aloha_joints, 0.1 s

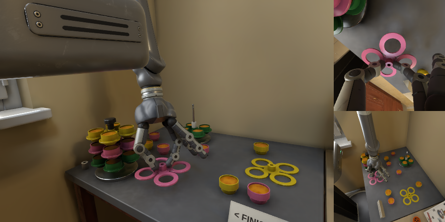R joints -33 50 -12 136 10 9 45, 321 56 72, -15 -21 -97, 82 -58 0, 17, tips 0 -22 176, 30 112 167, 0 18 177, -30 112 167. Torso joints 924. Camera -59 -277 324, 76 61 -22, 61 -79 -8
[-0.575, 0.869, -0.205, 2.376, 0.175, 0.157, 0.782, 0.11, 0.000, -0.022, 0.176, 0.030, 0.112, 0.167, 0.000, 0.018, 0.177, -0.030, 0.112, 0.167, 0.924]

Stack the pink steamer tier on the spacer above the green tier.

[-0.676, 0.737, -0.292, 2.386, 0.049, 0.285, 0.686, 0.01, 0.000, -0.015, 0.173, 0.030, 0.106, 0.171, 0.000, 0.008, 0.173, -0.030, 0.104, 0.172, 0.924]
